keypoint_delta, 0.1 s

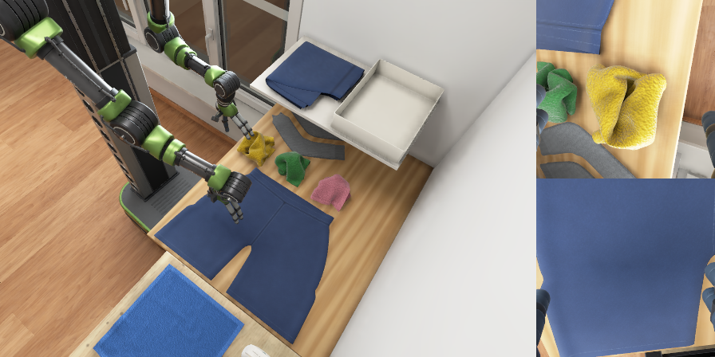R -104 1114 551, 0 100 0, 77 0 -64, 126, tips 0 -75 146, 12 74 147, -12 74 147. L -69 1111 895, 37 88 -31, -67 48 57, 126, tips 0 75 145, 12 -74 147, -12 -74 147. Base. Camera 1241, 4 85 52, 100 -5 0

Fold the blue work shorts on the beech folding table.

R501500500 L500501499500499501500500501 B532466499
